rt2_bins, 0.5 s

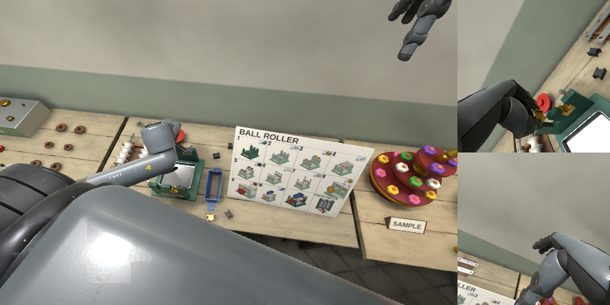R 521 -123 1379, 1 0 -100, 100 0 1, 96, tips 17 -13 122, 29 106 123, 6 107 125, -18 107 121. L 398 371 946, -7 31 -95, -97 -23 0, 11, tips 16 -32 123, 25 -60 125, 6 -59 124, -14 -43 56. Base. Head 22 60. Camera 112 25 1548, 46 18 -87, 37 -93 0

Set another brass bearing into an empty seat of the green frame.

0 128 128 128 128 128 128 0 128 128 128 128 128 128 128 128 128 128 128 128 125 128 123 124 128 117 253 128 128 128 128 128 128 128 128 128 128 128 128 128 128 128 128 128
